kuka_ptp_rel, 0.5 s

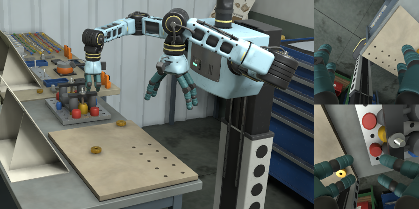R joints 73 81 -76 115 -94 88 -41, 409 -358 135, 1 -1 -100, -27 -96 0, 35, tips 18 -26 110, 19 26 110, -19 26 110, -19 -26 110. L joints 116 66 -91 102 106 -110 164, 433 317 334, 0 0 -100, 57 -82 0, 112, tips 19 66 131, 19 -66 131, -19 -66 131, -19 66 131. Torso joints 754. Base. Camera 1139 1526 831, -45 -82 -35, -88 46 5

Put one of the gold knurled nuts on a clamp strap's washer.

R: PTP_REL {A1 -2.77, A2 -6.63, A3 -7.80, A4 13.41, A5 -9.66, A6 -4.09, A7 17.46}
R: GRIP(35.5)
